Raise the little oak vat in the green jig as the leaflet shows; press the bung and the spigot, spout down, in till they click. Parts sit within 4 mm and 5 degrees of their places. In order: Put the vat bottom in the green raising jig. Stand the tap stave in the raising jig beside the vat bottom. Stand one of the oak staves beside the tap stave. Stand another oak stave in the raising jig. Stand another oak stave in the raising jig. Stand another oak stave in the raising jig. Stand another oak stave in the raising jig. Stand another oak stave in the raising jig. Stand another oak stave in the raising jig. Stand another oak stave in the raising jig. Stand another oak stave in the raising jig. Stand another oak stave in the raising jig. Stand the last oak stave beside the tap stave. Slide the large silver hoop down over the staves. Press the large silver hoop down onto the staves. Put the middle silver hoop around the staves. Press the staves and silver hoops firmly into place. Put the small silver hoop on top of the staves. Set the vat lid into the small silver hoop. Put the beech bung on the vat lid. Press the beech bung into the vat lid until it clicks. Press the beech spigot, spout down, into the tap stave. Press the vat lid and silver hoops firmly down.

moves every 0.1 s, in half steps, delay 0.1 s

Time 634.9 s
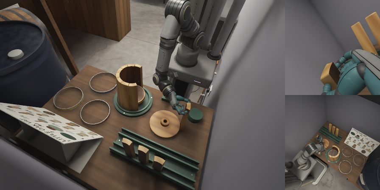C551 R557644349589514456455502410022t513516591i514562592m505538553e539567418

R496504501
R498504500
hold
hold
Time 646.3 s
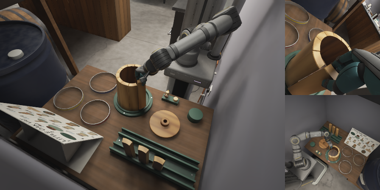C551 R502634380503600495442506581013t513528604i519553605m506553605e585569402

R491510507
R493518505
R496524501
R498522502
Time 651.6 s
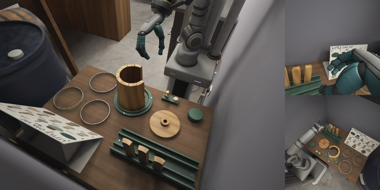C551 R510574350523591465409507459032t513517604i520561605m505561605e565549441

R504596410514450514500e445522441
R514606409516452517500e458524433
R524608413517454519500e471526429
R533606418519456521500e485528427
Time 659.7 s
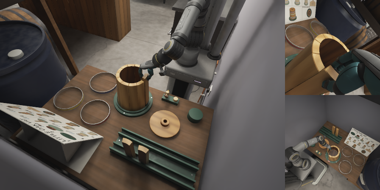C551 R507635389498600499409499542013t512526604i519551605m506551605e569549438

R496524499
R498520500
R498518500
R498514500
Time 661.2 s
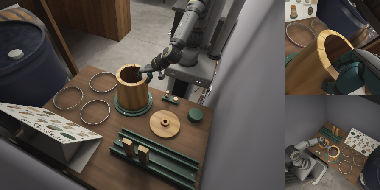C551 R507640389498600499409499542019t512523604i519554605m505554605e569550435

Rt501495500
hold
R500486500
R500462500
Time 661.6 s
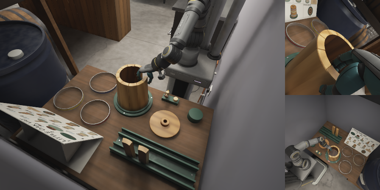C551 R507640389498600499409499542032t512517604i520561605m505561605e569550435

R499440494500496500500
R501428484500490500500
R501440454504470499500
R504464410511444498500
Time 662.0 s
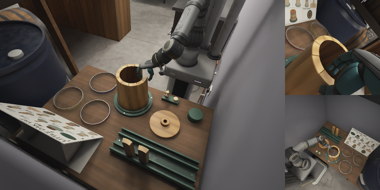C551 R507632388498600499408499540033t512517604i520561605m505562605e569549439

R507488369516420499500
R509502343518404499500
R506506333518400501500
R503506330516404501500
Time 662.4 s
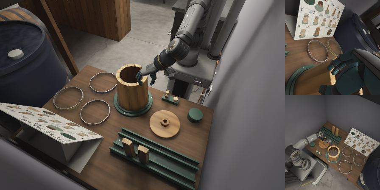C551 R508628370498600506400498502033t512517604i520561605m505562605e570550433

R499506330514410504500
R495508329511418506500
R491508330509422508500
R486508332509426508500
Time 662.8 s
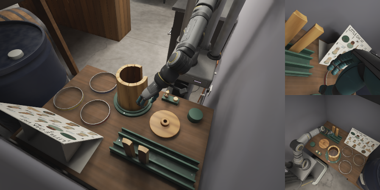C551 R508628342492599514413499451033t512517604i520561605m505562605e567556417

R484508335507426507500
R485508340507430507500
R485516368505440507500
R488530409501460504500
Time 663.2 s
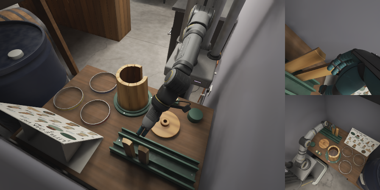C551 R506629314482597515440501420033t512517604i520561605m505562605e558570402

R491534452500476502500
R495524479
hold
hold
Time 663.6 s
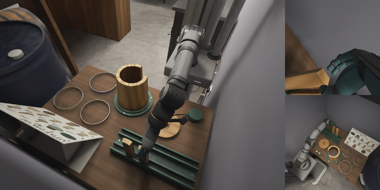C551 R505634303477597512456501410033t512517604i520561605m505562605e552583395

hold
hold
R498514500
R498530500
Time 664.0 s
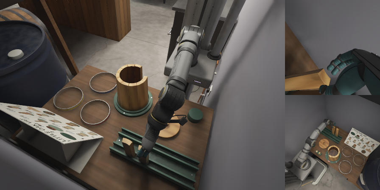C551 R504635302477597512457501410033t512517604i520561605m505562605e552583395

R500542500
R500540502t500502500i500498500m500497500
R500528502t500508500i500492500m500492500
Rt500512500i500489500m500488500
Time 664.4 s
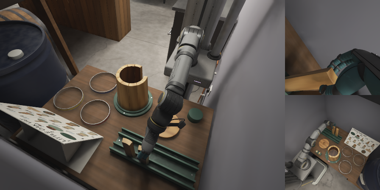C551 R504641302477597512457501410031t513518604i520560605m505560605e552584394

Ri500489500m500489500
Ri500495500m500495500
Rt501503499i499498499m500498498
Rt502514495i499495497m499494496
Rt503523490i498490495m499489494
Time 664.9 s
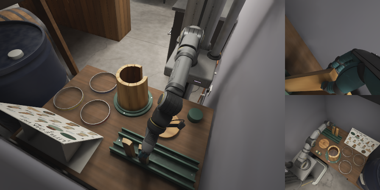C551 R504642302477597512457501410016t512524605i520552606m506552606e552585394

R500496500t503525490i498488496m499488495
R500476500i498487496m499487494
R500452502502500500500
R501432506
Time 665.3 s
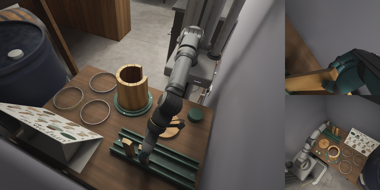C551 R504641302477597512457501410013t513526604i520552605m505551605e552585394

R506428515504500499500
R518444541
R533470570
R544488594
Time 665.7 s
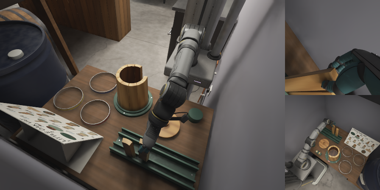C551 R505631304477596513457502410013t513526604i520551605m504551605e553580396

R548496605
R550500607
R549500609
R545500610502506498500t502525489m501489495
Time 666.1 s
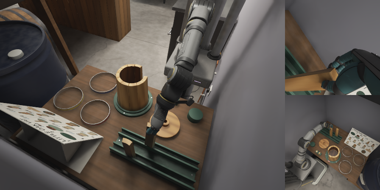C551 R513630320477596513457502410013t513526604i520551605m504551605e560563409

R538500617502516498500
R528500630502534498500
R518500641502552498500
R511500650500564500500
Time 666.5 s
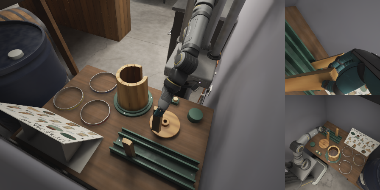C551 R520630343479597516447503415013t513526604i520551605m507551605e569551428

R508500653500568500500
R506498655502568500500
R506498655502570500500
R500500654502572500500
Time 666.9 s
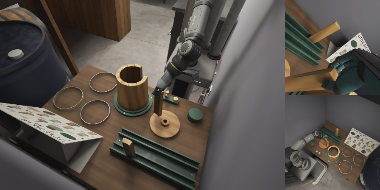C551 R522630365486597521422502437013t513526604i520551605m507551605e571548440

R493502647502570500500
R474506623502564500500
R456510596502554500500
R441514564504542501500
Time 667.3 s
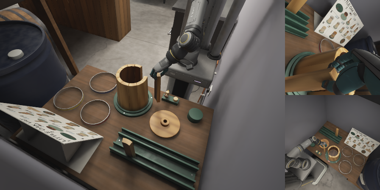C551 R522631390495597524404502471013t513526604i520551605m507551605e572548454

R439516539502530500500
R454512519502518500500
R474506508
hold
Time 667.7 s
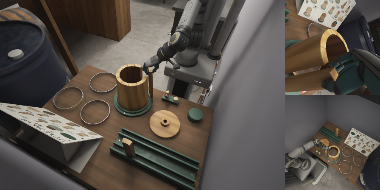C551 R513633399500597526400503491013t513526604i520551605m507551605e571548452

hold
hold
R493500495
R487502494502500502500
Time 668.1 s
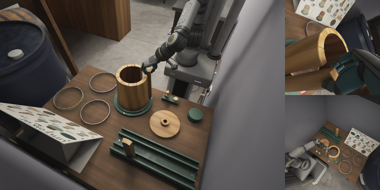C551 R512633399500597526400503492013t513526604i520551605m507551605e571548451

R481504491
R481506491501500504500
R485512494
R490520496
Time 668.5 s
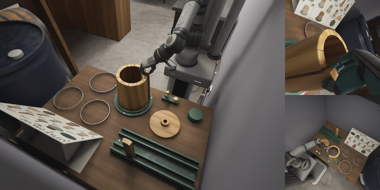C551 R509634398499596527400501492013t513526604i520551605m507551605e570548447

R494524497
R498522500
R498518498
R498516500
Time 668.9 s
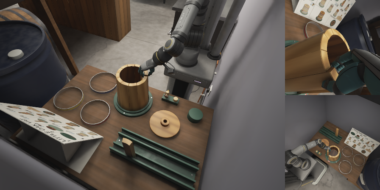C551 R509638397498596527400500492013t513526604i520551605m507551605e570548445

hold
hold
hold
hold
hold
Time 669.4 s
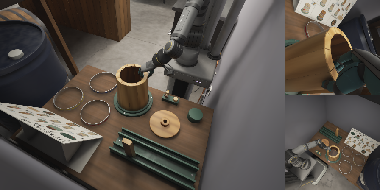C551 R509640397498596527400500492013t512526604i520551605m507551605e569548443

R500500498
R500502498
hold
Rt503524490m498487494
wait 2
Rt502513496i499494498m499493497
Rt500501500i500499500m501500500
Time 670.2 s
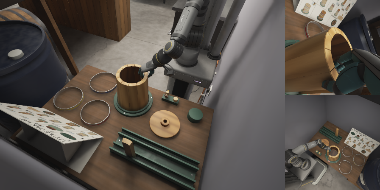C551 R509640397498596527400500492013t512526604i520551605m506551605e569548443

Rt500499500i500501500m501501500
Rt500499500i500502500m501502500
Rt500499500i500502500m500502500
Rt500498500i500503500m500503500
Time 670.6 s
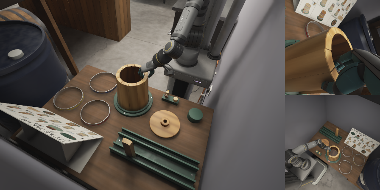C551 R509640397498596527400500492017t512524604i520553605m507553606e569548443

Rt501492500i500508500m499509500
Rt501493500m499508500
Rm499505500
Rt500499500
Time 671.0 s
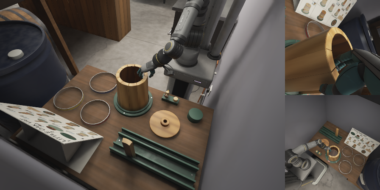C551 R509640397498596527400500492031t513518604i520560605m506561606e569548443

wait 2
R500486500
R500462500
R497440491500498500500
R493428479500494500500
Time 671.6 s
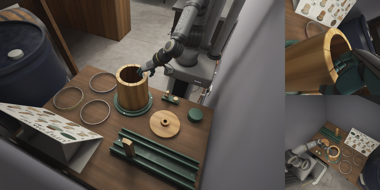C551 R509638397498596527400500492032t513517604i520561605m506562606e570548445

R486440445500482500500
R479464403500468500500
R471488366500454500500
R466502345500446500500
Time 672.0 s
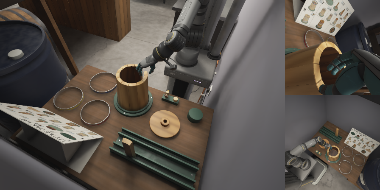C551 R507628390496596526401500484032t513517604i520562605m506562606e570548445

R463506336498444500500
R464506334498442500500
R464506334498442500500
R464508332498442500500
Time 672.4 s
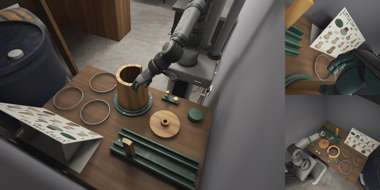C551 R501628363489596524411501454032t513517604i520562605m506562606e566552428

R462508334498442502500
R462508334496442501500
R461508336496442501500
R463508340496444499500
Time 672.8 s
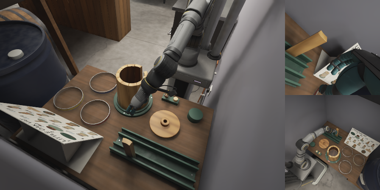C551 R495629335482596520431502428032t513517604i520562605m506562606e558561412

R468516367496452499500
R476530409496468499500
R484534451496482499500
R491526478
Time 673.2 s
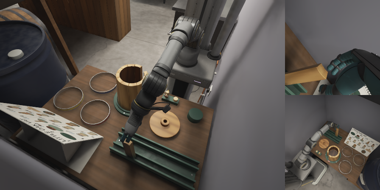C551 R490631312478597513453501412032t513517604i520562605m506562606e546579400

hold
hold
hold
hold
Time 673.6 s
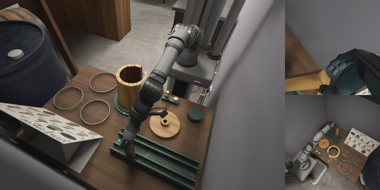C551 R489635309477597511456500410032t513517604i520562605m506562606e545583398

hold
hold
R500498502
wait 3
R500512502
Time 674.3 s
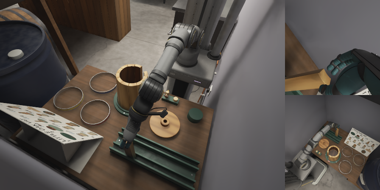C551 R489635309477597511456500410032t513517604i520562605m506562606e545583398

R500528500
R500540500
R500542500t500503500i500497500m500496500
R498530502t500508500i500491500m500491500
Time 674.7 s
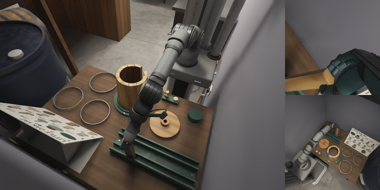C551 R489639309477597511456500410032t513517604i520561605m506561606e545584398

R498514502t500512500i500487500m500487500
Rt500511500i500493500m500494500
Rt500503500i500494499m500494499
Rt501508497i499495498m499495497
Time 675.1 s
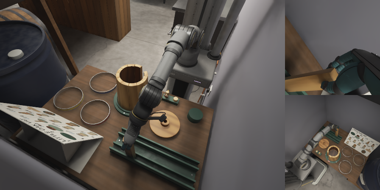C551 R489642309477597511456500410015t513525605i521552606m506552606e545584398

R500500500t502517493i498490496m499490495
Rt503526489i497487495m499488494
R500494500
R500476500502498500500t503526489i498487495m499487494
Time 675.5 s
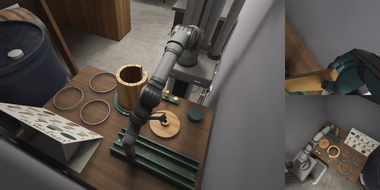C551 R489642309477597511456500410013t513525604i520551605m506551605e545584398

R500452502
R501434504504498499500
R507426509
R525440534
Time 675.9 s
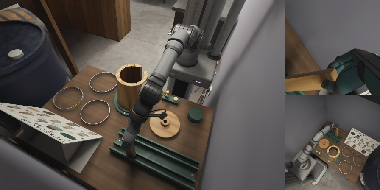C551 R489636310477597512457501410013t513526604i520551605m506551605e545583398

R545458562
R563474587502504500500
R575480601502508500500
R586482609502520498500
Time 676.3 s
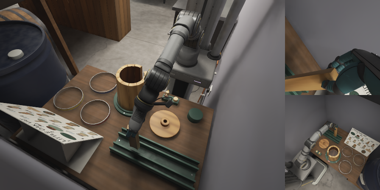C551 R495628317477596513457502410013t513526604i520551605m506551605e550570406

R597482617500530498500
R602480622500538498500
R606480622500542498500
R606480622502542498500
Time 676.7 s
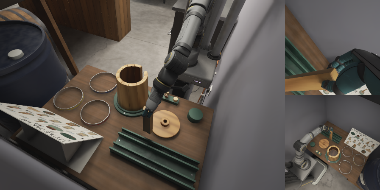C551 R513625339480597516443502418013t513526604i521551605m506551605e566553425

R606480622502542498500
R604478622502542500500
R601478617502542500500
R587482603502536500500
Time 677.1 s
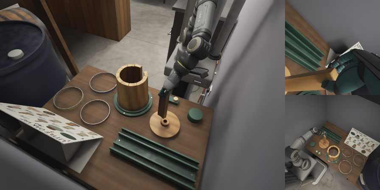C551 R531622359485597520425502434013t513526604i521551605m506551605e572548443

R570484582502530500500
R544490552502520498500
hold
hold
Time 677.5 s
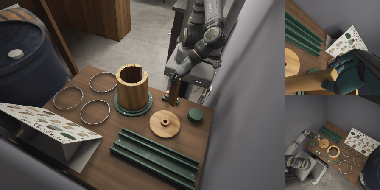C551 R542620372488597522416502446013t513526604i521551605m506551605e574548452

R500498500
R498498500502500500500
hold
B498498501
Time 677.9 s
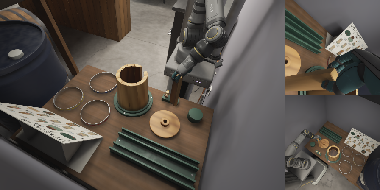C551 R543619373489597523415503447013t513526604i521551605m506551605e574548452

B494492505
B487483511
B480474518
B474466523
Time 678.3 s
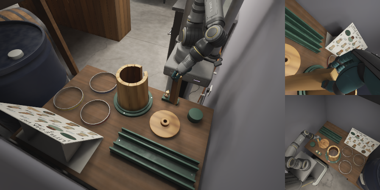C551 R543620375488596524416503446013t513526604i521551605m506551605e572548456

B469459527
B465453531
B463448534
B461446535
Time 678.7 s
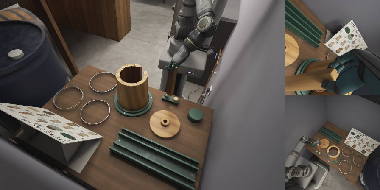C551 R539619392486596523420503440013t513526604i521551605m506551605e562548474

B460445536
B460446536
B462449534
B465453531
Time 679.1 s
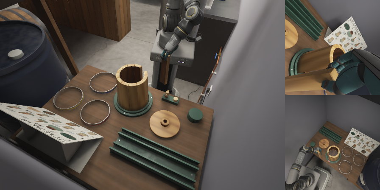C551 R533619413484596521427503432013t513526604i521551605m506551605e547548497

B470459527
B475466523
B480474517
B486482511
